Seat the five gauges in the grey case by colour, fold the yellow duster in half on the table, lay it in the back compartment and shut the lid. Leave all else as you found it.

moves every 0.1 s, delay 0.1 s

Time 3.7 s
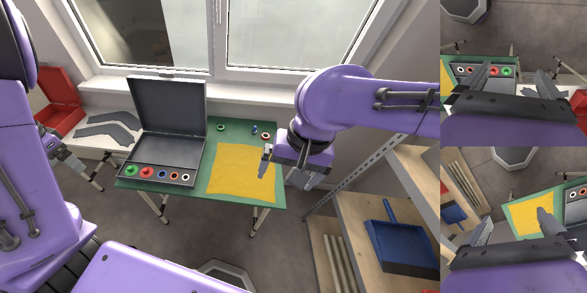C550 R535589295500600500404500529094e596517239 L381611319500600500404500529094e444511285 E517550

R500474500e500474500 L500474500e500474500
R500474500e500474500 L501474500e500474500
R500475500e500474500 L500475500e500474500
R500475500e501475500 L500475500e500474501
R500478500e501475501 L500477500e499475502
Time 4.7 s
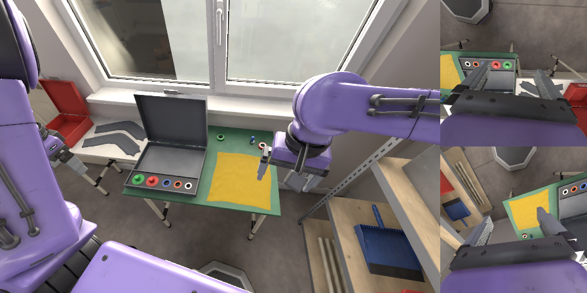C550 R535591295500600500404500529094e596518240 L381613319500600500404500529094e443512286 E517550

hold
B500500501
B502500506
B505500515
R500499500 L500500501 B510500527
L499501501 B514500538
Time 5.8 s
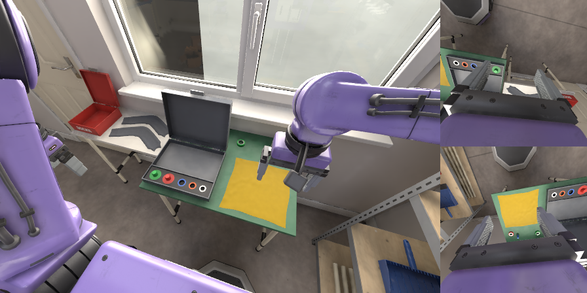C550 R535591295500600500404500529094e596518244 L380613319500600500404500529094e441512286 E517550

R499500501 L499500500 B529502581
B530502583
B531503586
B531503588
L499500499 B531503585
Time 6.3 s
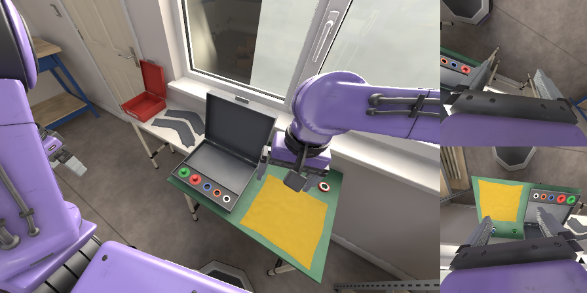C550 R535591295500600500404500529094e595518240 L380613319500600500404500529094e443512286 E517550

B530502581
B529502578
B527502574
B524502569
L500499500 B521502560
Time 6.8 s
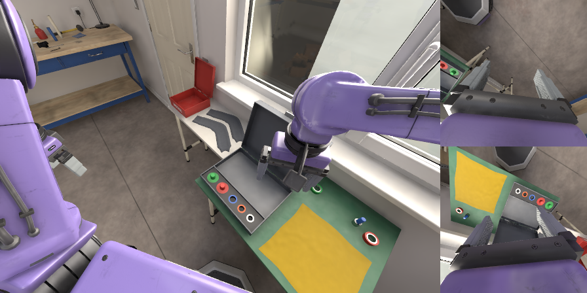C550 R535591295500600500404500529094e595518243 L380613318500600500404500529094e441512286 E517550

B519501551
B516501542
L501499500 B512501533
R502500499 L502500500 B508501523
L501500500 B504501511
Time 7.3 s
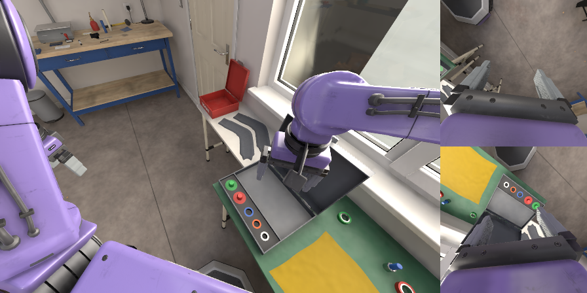C550 R535591295500600500404500529094e596518240 L380613319500600500404500529094e443512286 E517550

R501499498
L501499499
hold
hold
L500500501
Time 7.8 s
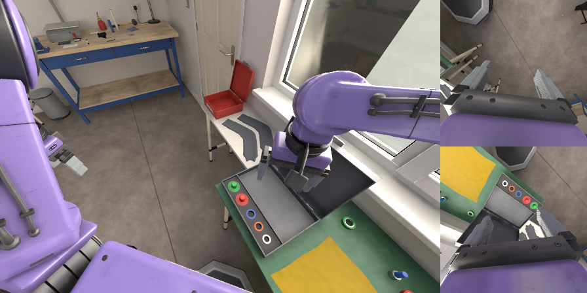C550 R535591295500600500404500529094e596518240 L381613319500600500404500529094e443512286 E517550

hold
hold
hold
hold
E488507
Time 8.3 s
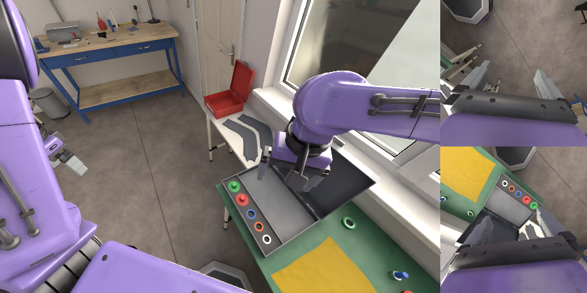C550 R535591295500600500404500529094e596518240 L381613319500600500404500529094e443512286 E517550

E462522
E430540
E406554
E402556
E421546
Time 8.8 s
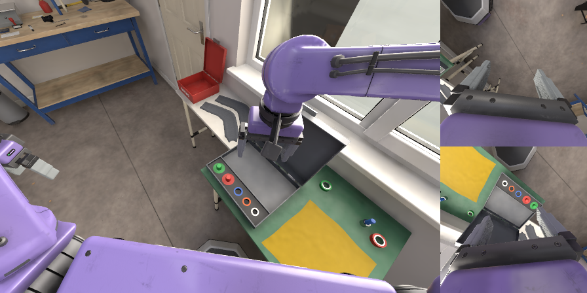C559 R516587305500600500400500502094e589515267 L361609287500600500400500502094e430509272 E501559

hold
hold
hold
hold
hold
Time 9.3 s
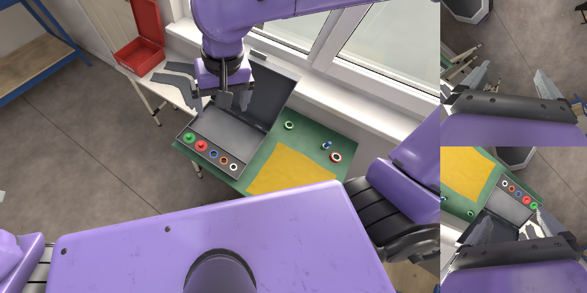C566 R499585309500600500402500480094e579512288 L351607258500600500402500481094e422506258 E489566

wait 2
R505502511501503500500
R510503523502507499500
R517506540504511499500
R521507551506514499500e505506506
R524509558507516499500e505508508
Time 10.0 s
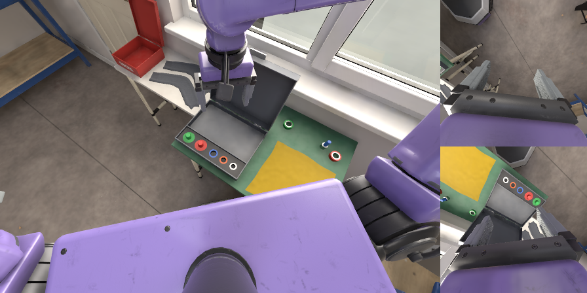C566 R503586318501600503401501489094e580513289 L351607258500600500402500480094e422506258 E489566

R525509561507517499500e503508509
R526509561507517498500e499508510
R526509561507517498500e497508511
R526509561507517498500e495508512
R525509561507518499500e493508513
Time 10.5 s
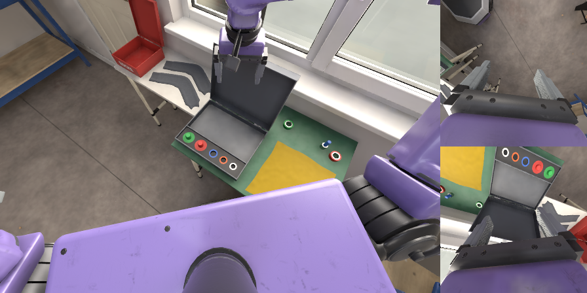C566 R514590343505599511401503514094e580517294 L351607257500600500402500480094e422506258 E489566

R525508561507518499500e491509514
R525509561508517499500e489511516
R526508561508517498500e487512517
R526509561508517498500e484514518
R525508560507517498500e482516519
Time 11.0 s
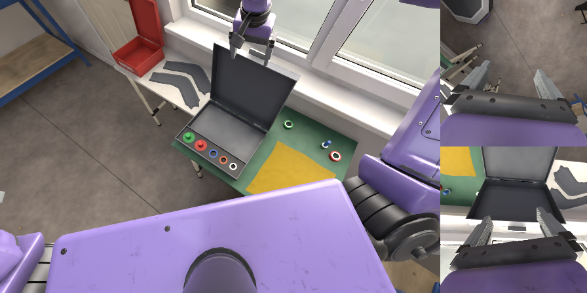C566 R525594369511598519408503539094e575522301 L351607257500600500402500480094e422506258 E489566

R524509557507516499500e482519520
R519511545506513499500
R513513531505509499500
R506511516
R502507507
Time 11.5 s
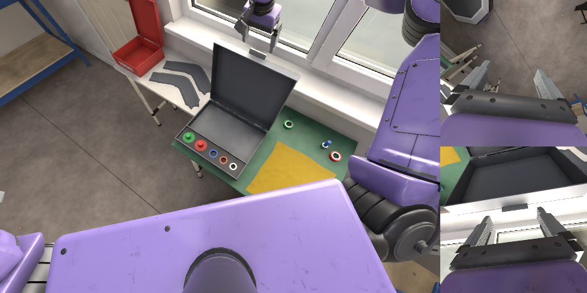C567 R534599389517596523418500557094e569528307 L351607257500600500402500480094e422506257 E489566

R500504501
R500502500
hold
hold
hold
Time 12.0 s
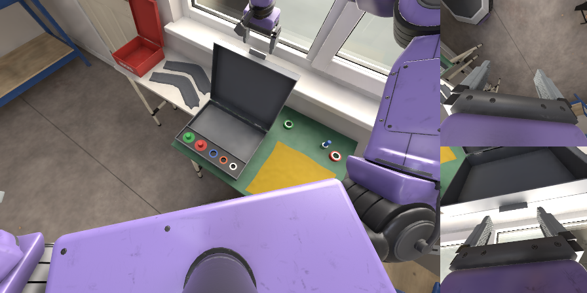C566 R534600390517595524418500557094e569529308 L351607257500600500402500480094e422506258 E489566

hold
R500509500
R500518500
R501525500
R501524501
R501517500
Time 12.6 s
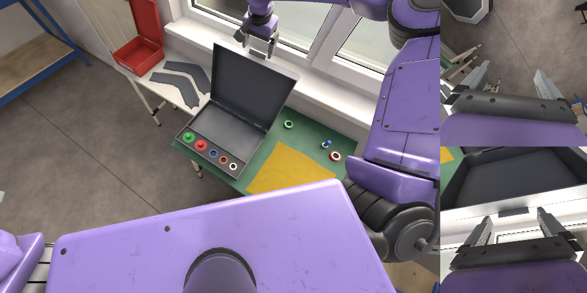C566 R534608390517595524418500557094e568531309 L351607257500600500402500480094e422506258 E489566

hold
hold
R500500500500500500470
hold
hold
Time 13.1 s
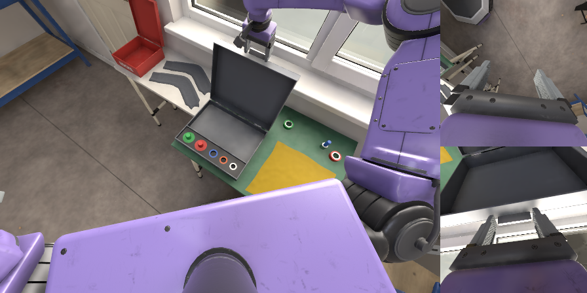C566 R534609390517595524418500557069e568531310 L351607258500600500402500480094e422506258 E489566

hold
hold
R500500500500500500492
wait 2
R493498490498500502500e504498499
R485496478496500503500e505494496
R473496461492500505500e505490492
R465497449490500507500e504488491
R459501441488500508500e503489491
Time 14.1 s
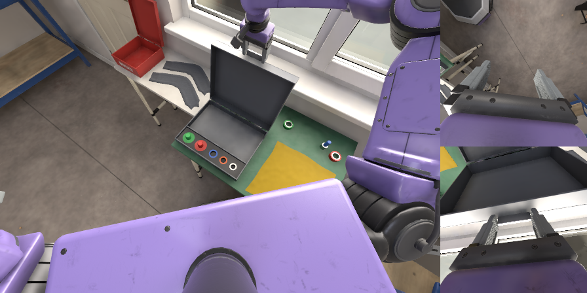C566 R529607383514597521418500557070e569528307 L351607257500600500402500480094e422506258 E489566

R458506439487500509500
R459512440486500510500
R460516442486500510500
R461521443487500509500e499501501
R462524446487500509500e498505504
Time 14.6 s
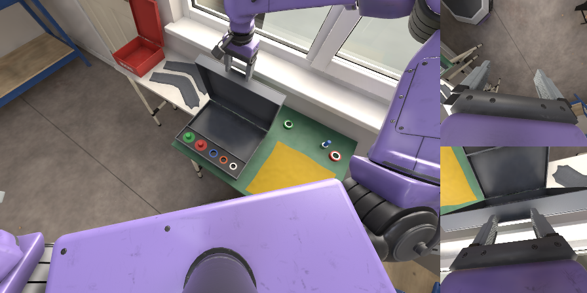C566 R510609356502600502418500557070e569524305 L351607258500600500402500480094e422506258 E489566

R469524455489500508500e498507506
R477521466491500506520e498507506
R487514481
hold
R498501497
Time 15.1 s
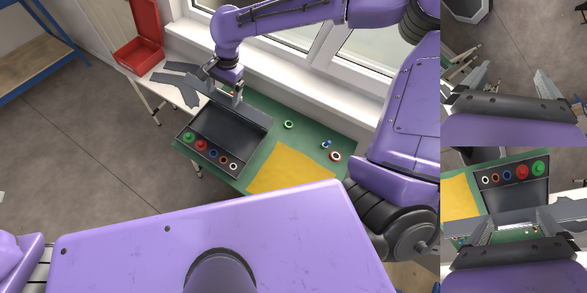C567 R500616342495599492418500557090e568526306 L351607257500600500402500480094e422506257 E489566

R499497498
R500486499
R502473502500500500487
R510465515503500498500
R520465529507500496477e506491491
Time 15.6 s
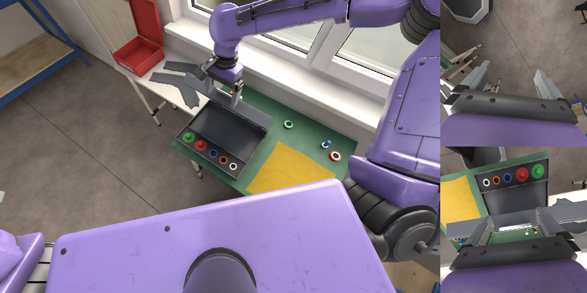C566 R500611342494599491418500557077e569524304 L351607257500600500402500480094e422506258 E489566

R531474544510500493500e505495495
R537484552512500491491e503500499
R535493549511500491500
R527497540510500493500
R516498524
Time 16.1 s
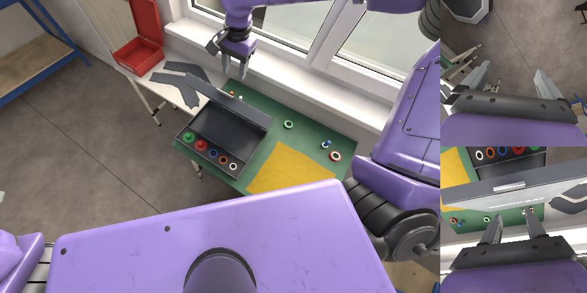C566 R513602360504600506418500557050e570523303 L351607257500600500402500480094e422506258 E489566

R507497510
R502497502
hold
hold
R500500500
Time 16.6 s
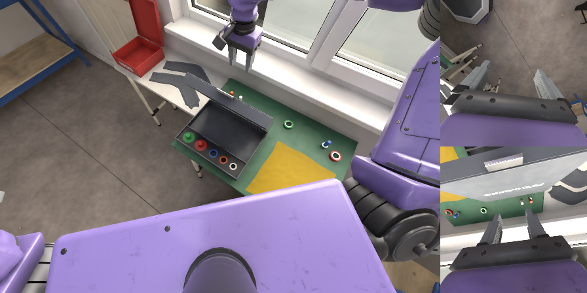C566 R516601365507599510418500557050e570523303 L351607258500600500402500480094e422506258 E489566

hold
hold
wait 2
R502506503502496500500
R503513507504491501500
R505522511507486501500
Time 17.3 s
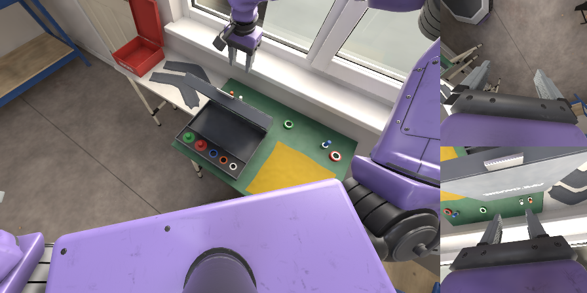C566 R517602366506599512416499554050e571523303 L351607257500600500402500480094e422506258 E489566

R506527514508482502500e518515507
R507530516510479502500e520518508
R507531516510478502500e522520508
R507531516510478502500
R507532515510478502500
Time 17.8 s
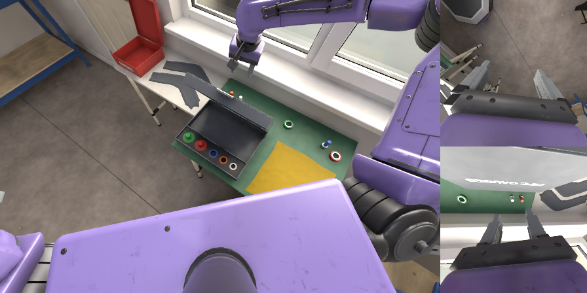C566 R519615372498597526404491526050e578530306 L351607257500600500402500480094e422506258 E489566

R507532515510478502500
R507531516511478502500
R507531515510478502500
R506531515510478502500e518526505
R506531515510479502500e518529505
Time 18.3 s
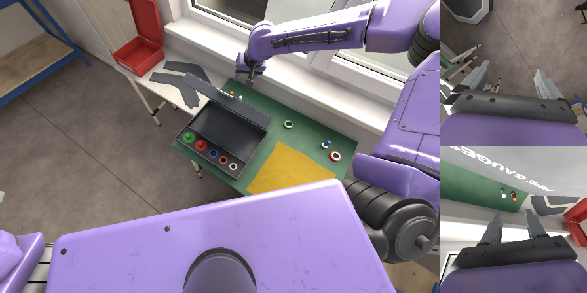C566 R522629379485592537401487492050e586540309 L351607257500600500402500480094e422506258 E489566

R506531515510479502500
R506531515510479502500
R506531514510478502500
R506530514511478502500
R506530514511478502500
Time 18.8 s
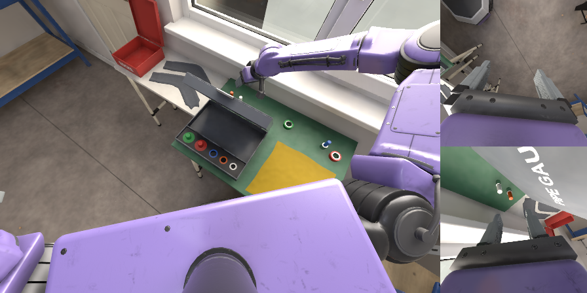C566 R524642385470585542410488459050e592553310 L351607257500600500402500480094e422506258 E489566

R506530514510478502500
R506531514510478502500
R506531513510478502500
R506531513510479502500
R504529513510479502500
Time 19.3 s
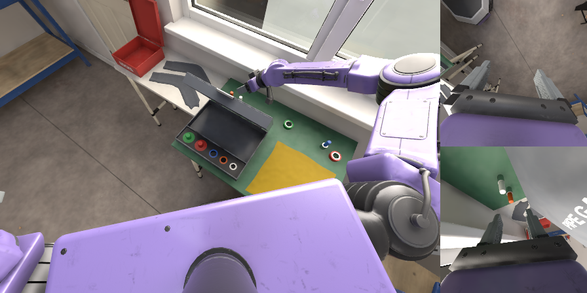C566 R527655391453578542428494431050e596570310 L351607257500600500402500480094e422506258 E489566

R502528514510480502500
R496527515507486502500
R491525515
R490517512
R492510507
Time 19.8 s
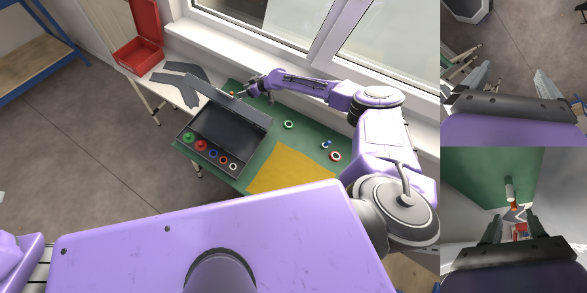C566 R525667397444573539442500418050e591587310 L351607257500600500402500480094e422506258 E489566

R496503503501500500500
R498501501
hold
hold
hold
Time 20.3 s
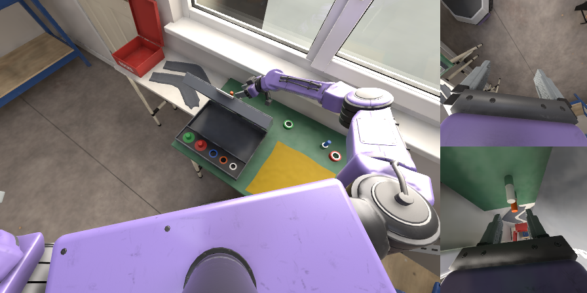C566 R524668398444573539442500418050e590588311 L351607257500600500402500480094e422506258 E489566

R499508501
R498517501500500500489
R498527500
R499531500
R500529500
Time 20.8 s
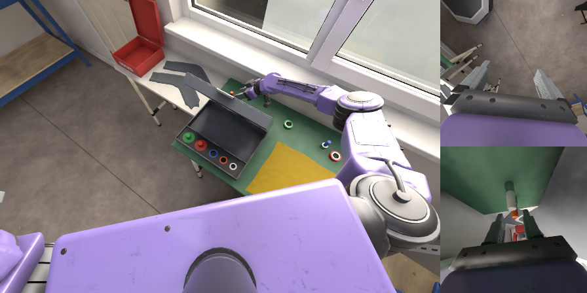C566 R524675398444573539443500418039e586593311 L351607257500600500402500480094e422506258 E489566

R500524500
R500515500500500500500
R500507500
hold
R500500500500500500461
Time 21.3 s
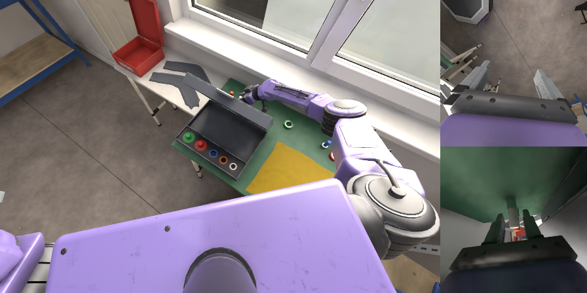C566 R524682398444573539443500418039e583598310 L351607257500600500402500480094e422506258 E489566

hold
hold
R501500500
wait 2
R500487500
R501473499e517482500
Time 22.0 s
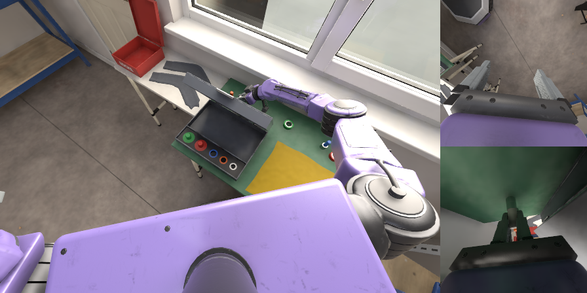C566 R524681398444573539443500418017e583598310 L351607257500600500402500480094e422506258 E489566

R508456493500499500500
R517451483500498500500
R530458470501496500500
R539471460501494501500
R545483453501493501500
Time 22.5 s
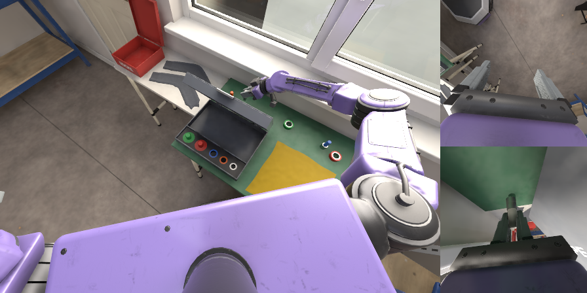C566 R532664390443573538445501416017e601584305 L351607257500600500402500480094e422506258 E489566

R547489451501493501500
R548491451501493501500
R548491451501493501500
R548491451501493501500
R548491450501493501500
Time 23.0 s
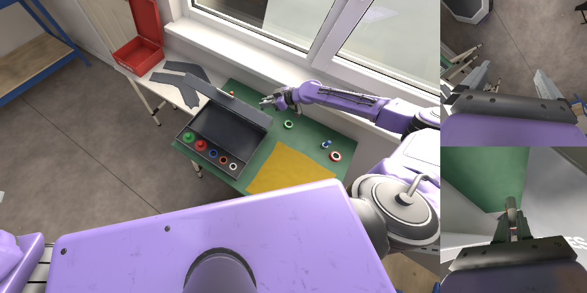C566 R552659369439571534453502412017e620579286 L351607257500600500402500480094e422506258 E489566

R546492449501493501500
R542493446500492501500
R530497441499492500500
R516502436498492499500
R496508434496492497500e509486468
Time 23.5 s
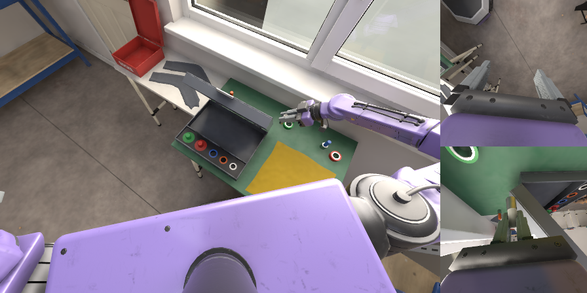C566 R568658343436572527464502407017e628572265 L351607257500600500402500480094e422506258 E489566

R480512436494493496500e505489479
R465514441493493496500e502493492
R457515447494493496500
R450512454496493497500
R445509460498492499500
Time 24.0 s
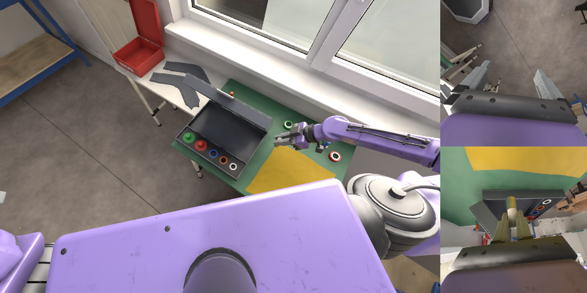C566 R554664321438577515472497404017e630570260 L351608257500600500402500480094e422507258 E489566

R440505466500492501500
R437502472502491502500
R435501476503492503500e489523531
R434501479503492503500e485529535
R436505481503492503500e481534536
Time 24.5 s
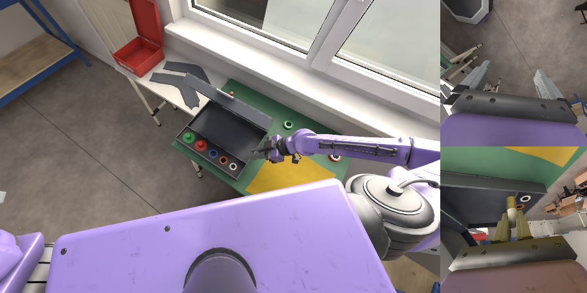C566 R524665308434575509485498401017e626578272 L351607257500600500402500480094e422506258 E489566

R441509483502492503500
R458518488502495502500
R476523493
R492521497
R499513499
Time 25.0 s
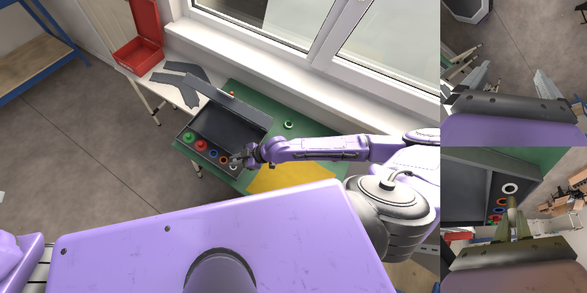C566 R510672304432573506491500400017e618590283 L352607257500600500402500480094e422506258 E489566

R501506500
R501503501
hold
hold
hold
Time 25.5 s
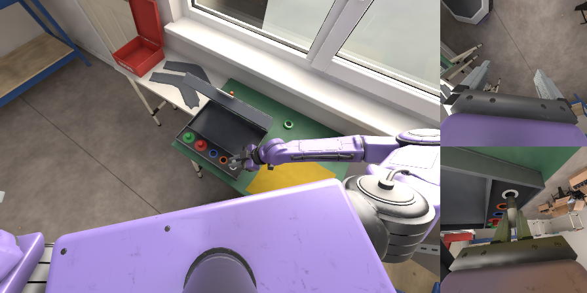C566 R510674304432573506491500400017e618591283 L351607257500600500402500480094e422506258 E489566

hold
R501502500
R501505499
R501509499
R501512499
hold
R500505500
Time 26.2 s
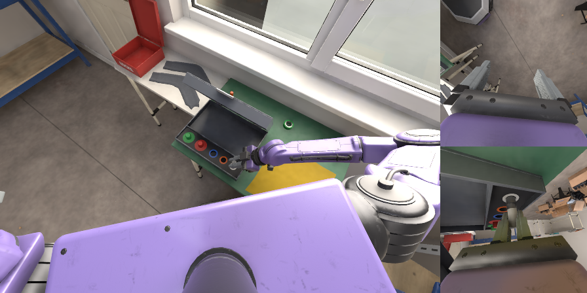C566 R511677304432573506491500400017e617592284 L351607257500600500402500480094e422506258 E489566

R500501500
hold
hold
R500504500
R500507500
R500508500
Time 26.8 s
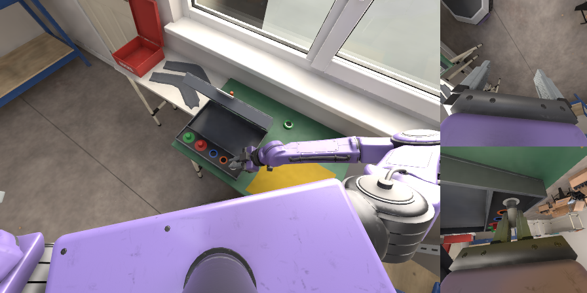C566 R510679304432573506491500400017e616593284 L351607257500600500402500480094e422506258 E489566

R500506500500500500517
hold
R500502500
hold
hold
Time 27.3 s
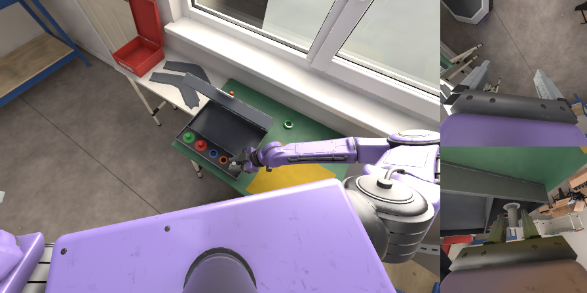C566 R510681304432573506491500400034e616594285 L351607257500600500402500480094e422506258 E489566

hold
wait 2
R502487500
R505474501
R518461506500501499500
R532460510501502499508
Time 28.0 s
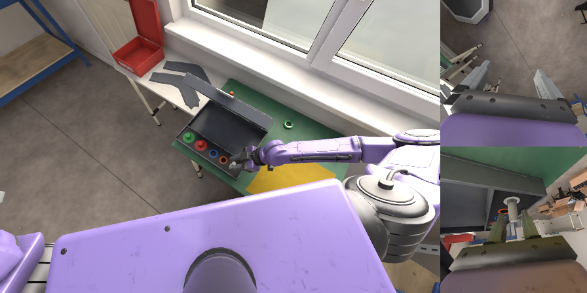C566 R514672305433573507490500400036e619589283 L351607257500600500402500480094e422506258 E489566

R549471516502504498500
R559486519502505498500
R565497523502505497500
R566501526502505497508
R564501530503505497500
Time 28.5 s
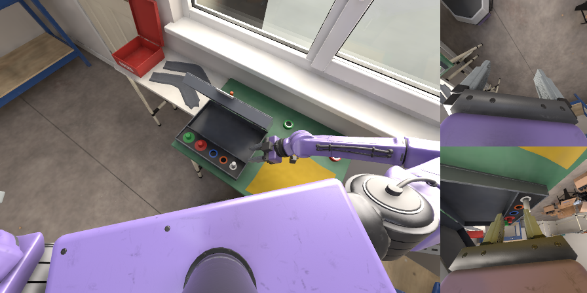C566 R539667314436576514484504401050e628575268 L351607257500600500402500480094e422506258 E489566

R562500534503506498500
R558497539502506500500
R555495544500507501500
R550492549500507503500
R545490553500507503500
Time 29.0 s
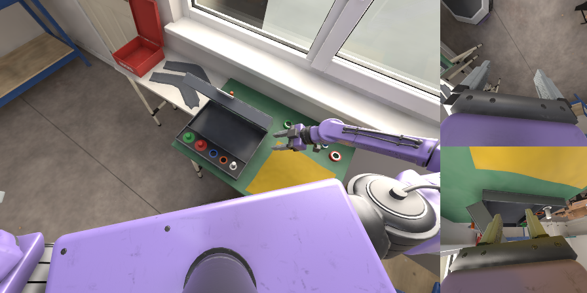C566 R564665332437575521474505404050e629572262 L351607257500600500402500480094e422506258 E489566

R537489558500507503500
R529488561500507503500
R513489565499508503500
R497490565499509502500e485514538
R477492561499509501500e483515540
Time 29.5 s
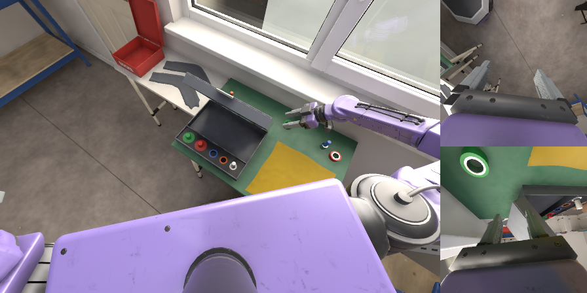C566 R572660356436573526465503406050e626575273 L351607257500600500402500480094e422506258 E489566

R462495555499509500500e480515540
R450496548500508500500
R444497543500507500500
R442497540500507500500
R441498539499507500500
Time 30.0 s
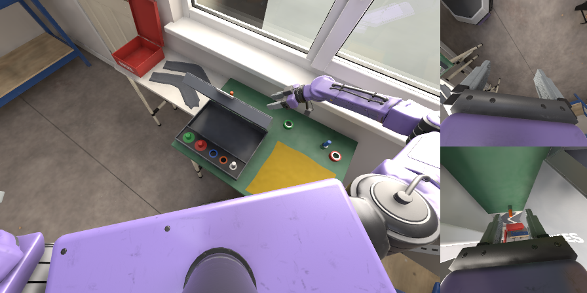C566 R551658379439572533454502411050e616580291 L351607257500600500402500480094e422506258 E489566

R441498539499507500500
R441499539499507500500
R441499539500507500500e453505539
R442500539500507500500e449507536
R445508537500506500500
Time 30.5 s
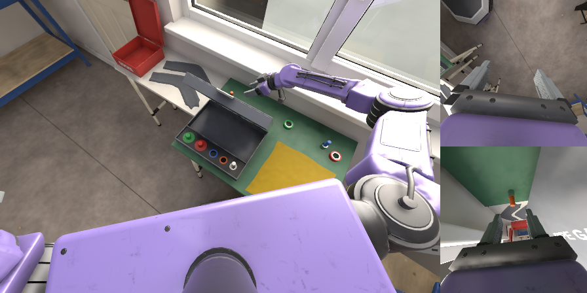C566 R529658394442573537446500416050e598582308 L351607257500600500402500480094e422506258 E489566

R451517534500505500500
R462524526
R475526517
R486520509
R493513504
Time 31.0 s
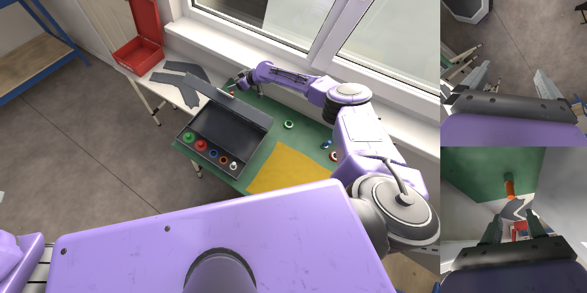C566 R513666405444573539443500418050e578590315 L351607257500600500402500480094e422506257 E489566

hold
R499503501
hold
R499501500
hold
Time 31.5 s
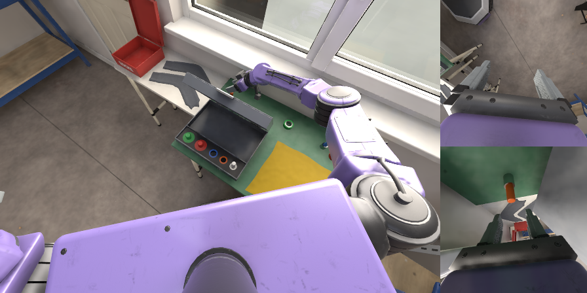C566 R513668406444573539443500418050e575592315 L351607257500600500402500480094e422506258 E489566

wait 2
R500508500
R499517500500500500489
R499527500
R499530500
R500529499
